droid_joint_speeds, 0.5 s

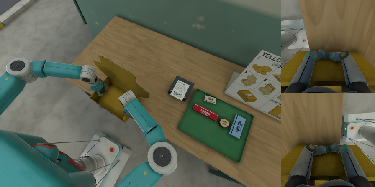R joints 85 45 -88 92 91 -73 -66, 486 -159 830, 0 0 -100, -65 76 0, 14, tips 0 -7 118, 7 0 119, 0 20 119, -20 0 119. L joints 84 32 -81 80 87 -79 -74, 509 94 831, 2 0 -100, 75 66 2, 12, tips 0 6 120, 7 0 120, 0 -19 119, -20 0 119. Torso joints 390. Base. Camera 337 -332 1632, 32 22 -92, 49 -87 -4

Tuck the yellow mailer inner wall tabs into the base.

[0.00, 0.00, 0.00, 0.01, 0.00, 0.00, 0.00, 0.83, 0.000, -0.011, 0.007, 0.018, 0.002, 0.011, -0.012, 0.004, 0.000, -0.006, 0.010, 0.003, 0.00, 0.00, 0.00, 0.00, 0.00, 0.00, 0.00, 0.87, 0.000, 0.013, 0.008, 0.020, -0.001, 0.015, -0.010, -0.007, 0.003, -0.004, -0.010, 0.000, 0.000, 0.000, 0.000, 0.000]
